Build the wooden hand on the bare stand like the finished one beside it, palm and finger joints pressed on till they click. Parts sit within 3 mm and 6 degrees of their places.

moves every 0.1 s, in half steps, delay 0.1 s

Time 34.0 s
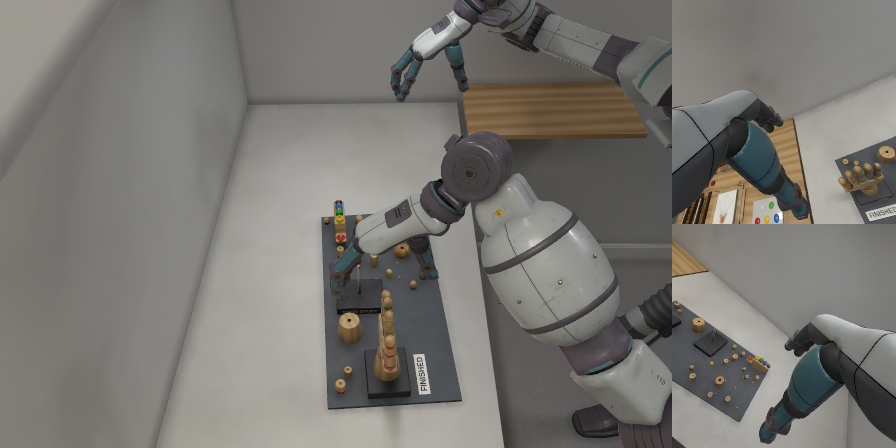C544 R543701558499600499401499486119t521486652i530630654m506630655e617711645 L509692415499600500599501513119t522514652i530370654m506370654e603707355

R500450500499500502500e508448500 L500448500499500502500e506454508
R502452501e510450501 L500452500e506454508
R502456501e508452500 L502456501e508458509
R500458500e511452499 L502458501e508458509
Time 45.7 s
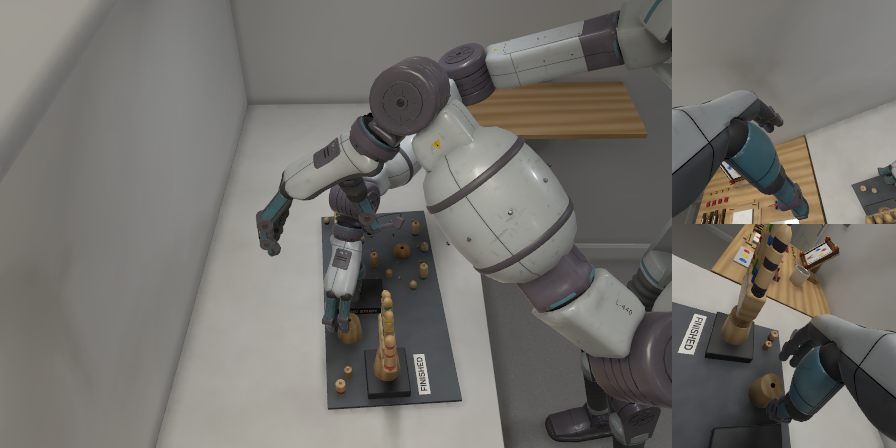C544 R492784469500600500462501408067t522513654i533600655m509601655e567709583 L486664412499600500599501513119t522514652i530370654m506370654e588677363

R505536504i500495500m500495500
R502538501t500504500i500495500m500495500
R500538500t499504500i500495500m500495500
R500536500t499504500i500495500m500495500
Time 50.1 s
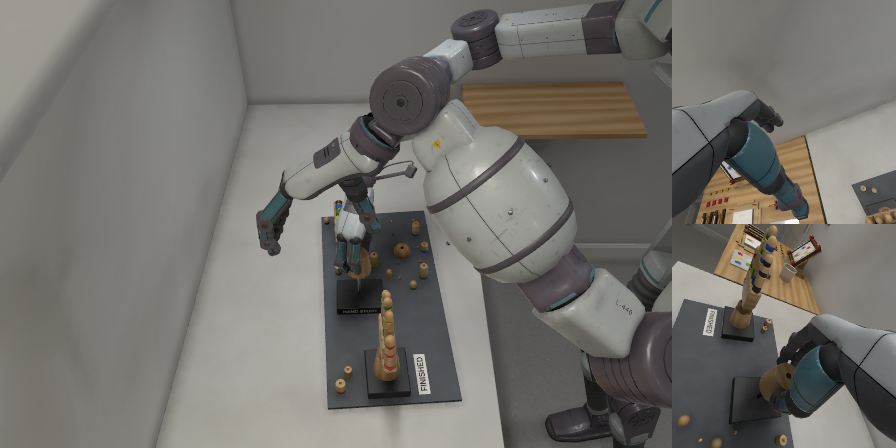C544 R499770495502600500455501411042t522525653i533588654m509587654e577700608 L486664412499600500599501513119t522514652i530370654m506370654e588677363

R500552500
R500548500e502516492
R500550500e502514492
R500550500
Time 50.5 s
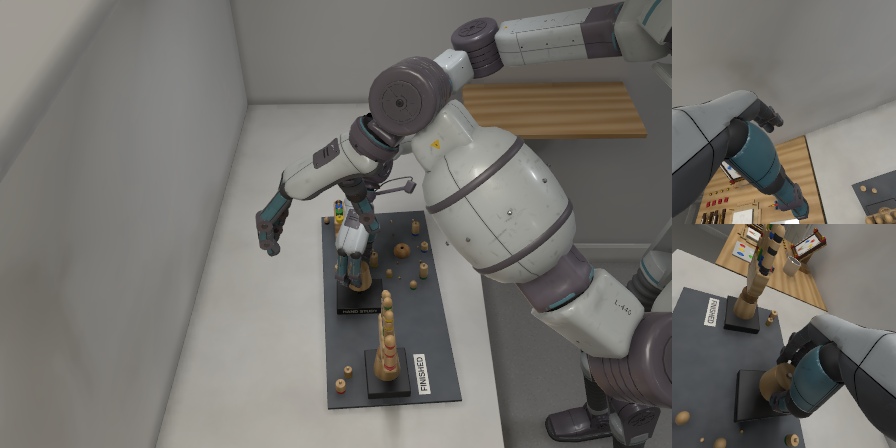C544 R499781495502600500455501411042t522525653i533588654m509587654e577705606 L486664412499600500599501513119t522514652i530370654m506370654e588677363

R500548500
R500534500
R500518500
hold
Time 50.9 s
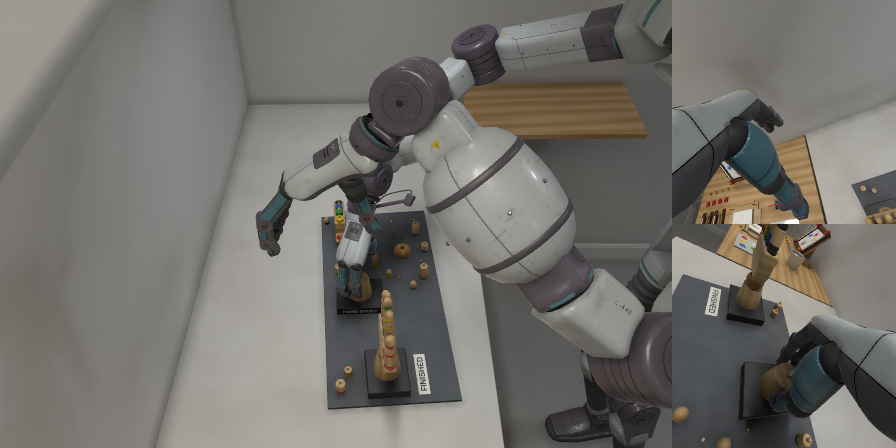C544 R499789494502600500455501411042t522525653i533588654m509587654e578709604 L486664412499600500599501513119t522514652i530370654m506370654e588677363

hold
hold
Rt501526494i499486497
hold
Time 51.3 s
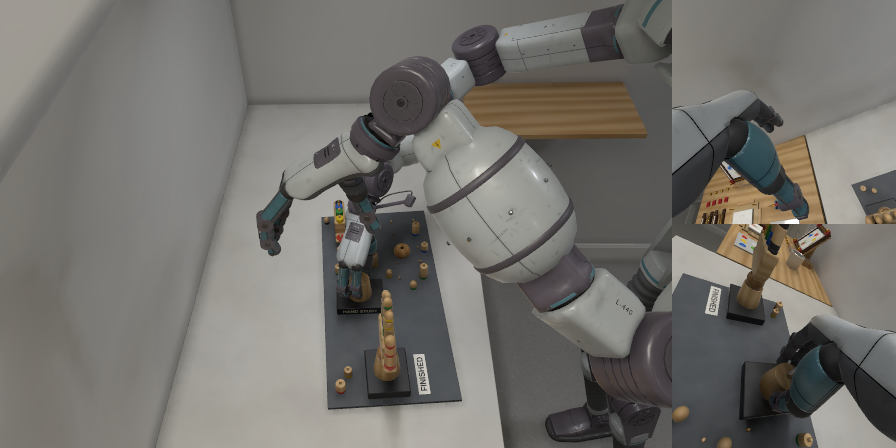C544 R500790495502600500455501411042t522525653i534588654m509587654e578709604 L486664412499600500599501513119t522514652i530370654m506370654e588677363

hold
R500502500t500514498i499493499m500494498
Rt501500500i499500500m500499500
Ri499501500m500501500
Rt501500500i500501500
Rt500500499i500501500m500501500
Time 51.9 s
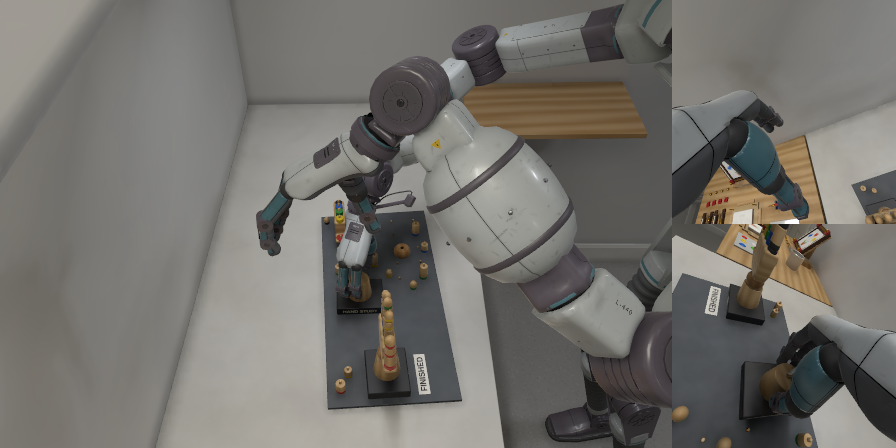C544 R499790495502600500455501411045t521523653i534589655m509588654e578709604 L486664412499600500599501513119t522514652i530370654m506370654e588677363

Rt500499500i500501500m500501500
Rt500496500i500505500m500505500
Rt500495500i500506500m500509500
Rt500497500m500506500
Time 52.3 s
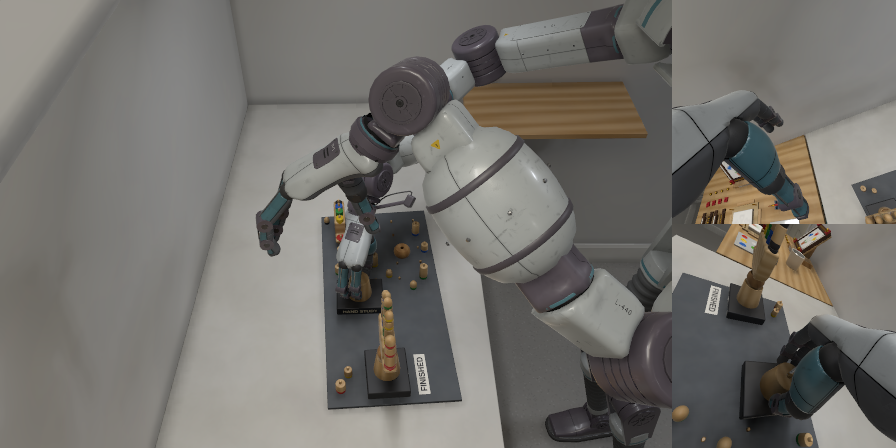C544 R500790495502600500455501411049t521521653i534591655m509590655e578709604 L486664412499600500599501513119t522514652i530370654m506370654e588677363

Rt500501500
R500484500t500501500i500502500m500501500
R500456500i500501500
R500422500
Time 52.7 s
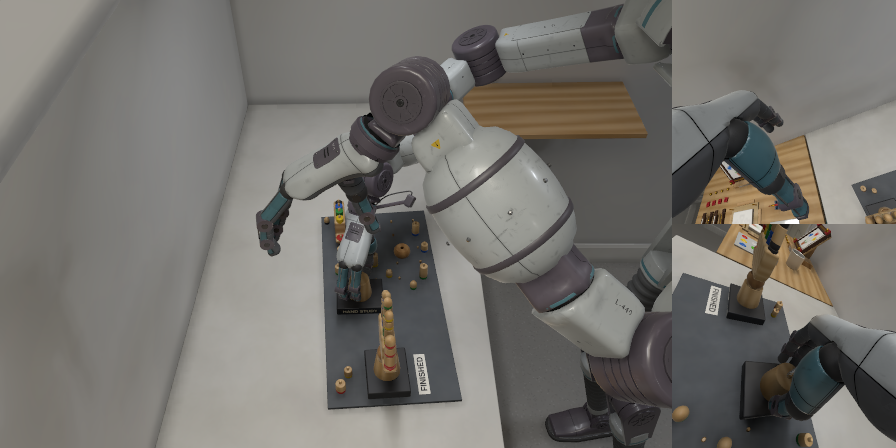C544 R500789495502600500455501411056t521520653i534596655m509596655e578709604 L486664412499600500599501513119t522514652i530370654m506370654e588677363

R501402498e492456519
R507402506t500501500i500499500m500499500e497454524
R517418522500498500500t500505500i500497500m500497500e509460534
R533454543500496500500t500501500i500498500m500498500e527474550
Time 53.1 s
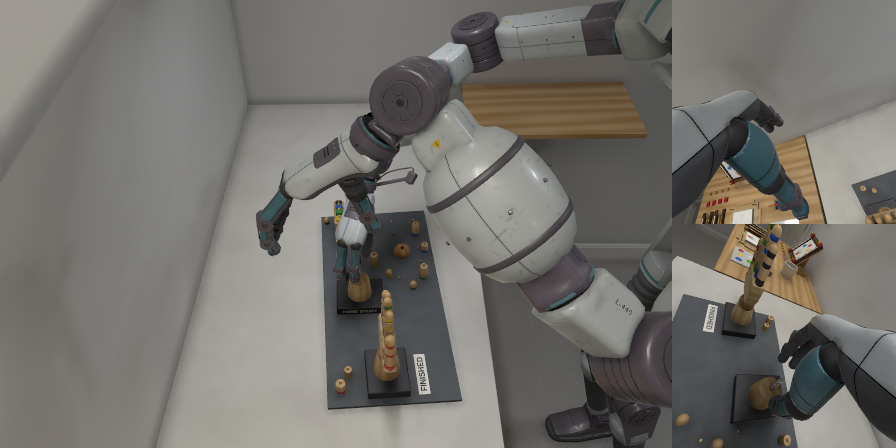C544 R500771495501600500455501411057t521520653i534596655m509597655e577701608 L486663412499600500599501513119t522514652i530370654m506370654e588677363

R549494567500496500500t500503500i500498500m500498500e546484564
R560528578500496500500t500499500i500499500
R562546579500496500500
R559560576500494500500t500499500
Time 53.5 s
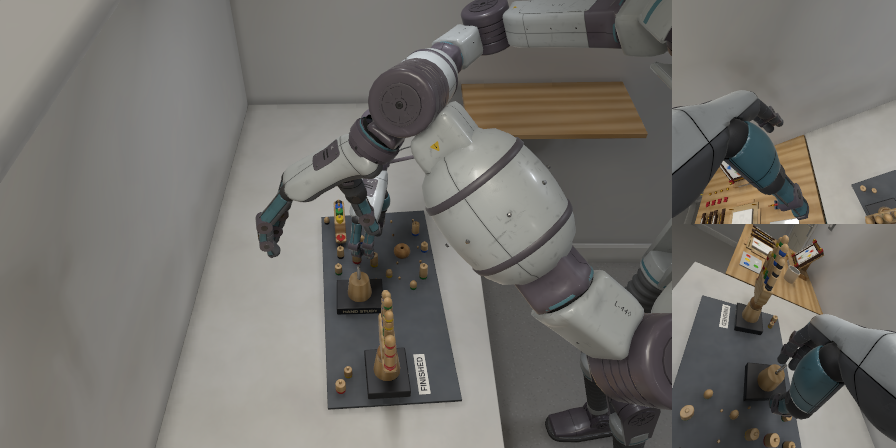C544 R509767507501600500457500410051t521522653i534594655m509594655e586697621 L486664412499600500599501513119t522514652i530370654m506370654e588678363

R555568573500494500500i500501500
R553570568500496500500
R551570565500496500500
R540564554500496500500
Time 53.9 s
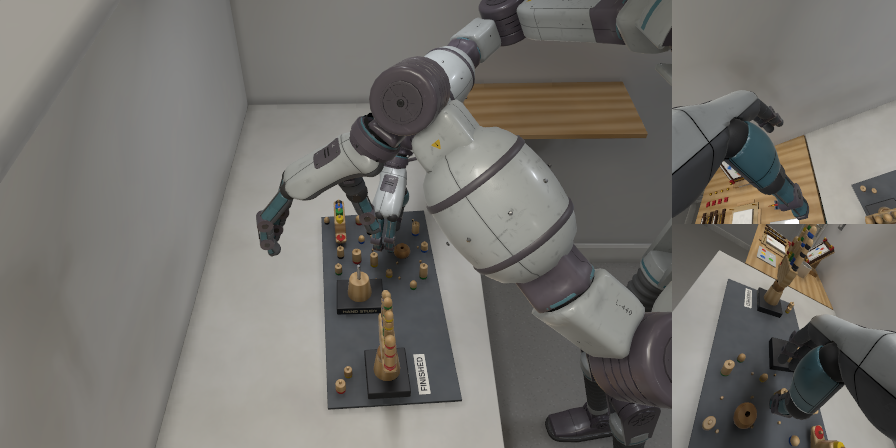C544 R521780523500600500460500408052t521521653i534594655m509594655e599698632 L486664412499600500599501513119t522514652i530370654m506370654e588678363

R523554534e519502512
R510536516
R503516503 L499502498
hold
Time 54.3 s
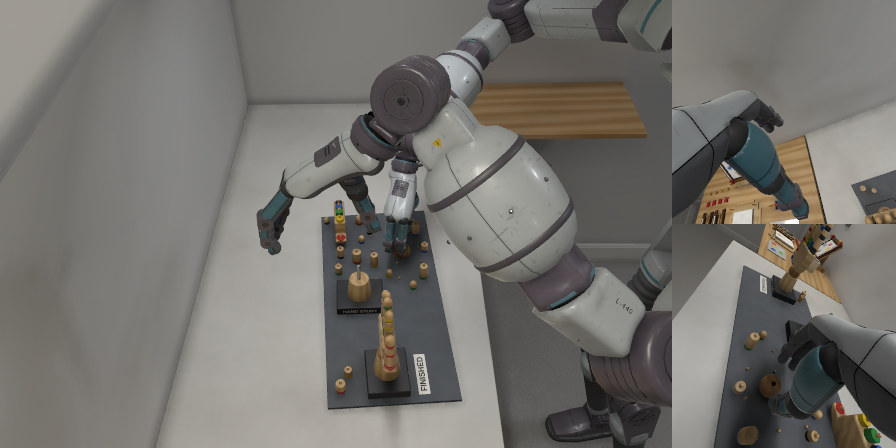C544 R527792531500600500462500408052t521521653i534594655m509594655e604698636 L486663412499600500599501513119t522514652i530370654m506370654e588677363

hold
hold
R502510499t500503500i500497500m500497500
R504520499t500505500
